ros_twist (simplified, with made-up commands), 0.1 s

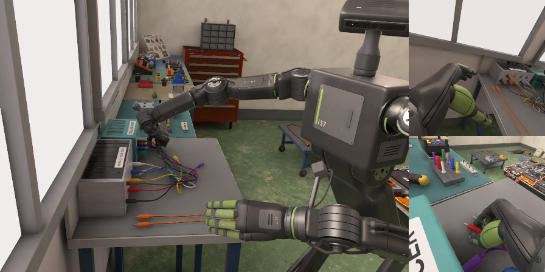R 462 -635 17, 13 -44 -89, -95 -30 0, 6, tips 15 32 124, 15 62 126, 6 43 74, -10 40 66, -21 39 60. L 526 161 191, -2 -85 -53, -96 17 -23, 96, tips 15 12 123, 21 -106 124, 4 -106 125, -13 -107 122, -28 -104 102. Base. Camera 872 685 602, -42 -83 -36, -90 42 6

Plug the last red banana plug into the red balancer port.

right_twist: {linear: {x: -0.010, y: -0.003, z: -0.027}, angular: {x: 0.00, y: 0.00, z: -0.04}}
right_gripper: {position: 0.002}
right_thumb: {thumb_x: 0.000, thumb_y: 0.020, thumb_z: 0.005}
right_index: {index_x: 0.000, index_y: 0.000, index_z: 0.000}
right_middle: {middle_x: 0.000, middle_y: 0.000, middle_z: 0.000}
right_ring: {ring_x: 0.000, ring_y: 0.000, ring_z: 0.000}
right_little: {little_x: 0.000, little_y: 0.000, little_z: 0.000}
left_twist: {linear: {x: 0.000, y: 0.000, z: 0.000}, angular: {x: 0.00, y: 0.00, z: 0.00}}
left_gripper: {position: 0.096}
left_thumb: {thumb_x: 0.000, thumb_y: 0.000, thumb_z: 0.000}
left_index: {index_x: 0.000, index_y: 0.000, index_z: 0.000}
left_middle: {middle_x: 0.000, middle_y: 0.000, middle_z: 0.000}
left_ring: {ring_x: 0.000, ring_y: 0.000, ring_z: 0.000}
left_little: {little_x: 0.000, little_y: 0.000, little_z: 0.000}
cmd_vel: {linear: {x: 0.000, y: 0.000}, angular: {z: 0.00}}
